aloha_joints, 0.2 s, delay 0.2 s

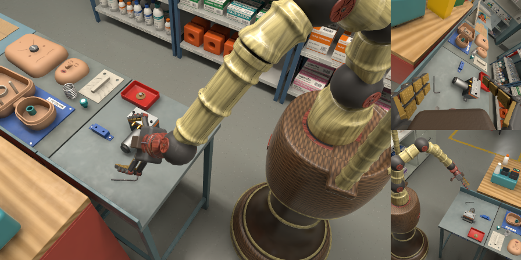R joints -47 7 46 90 -84 43 92, 593 323 236, 75 -19 -64, 18 -86 48, 132. Torso joints 290. Base. Camera 198 716 1017, 23 -54 -81, -92 -39 -1
[-0.813, 0.128, 0.803, 1.572, -1.459, 0.748, 1.608, 1.00, 0.290, 0.000, 0.000, 0.000]

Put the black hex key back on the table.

done
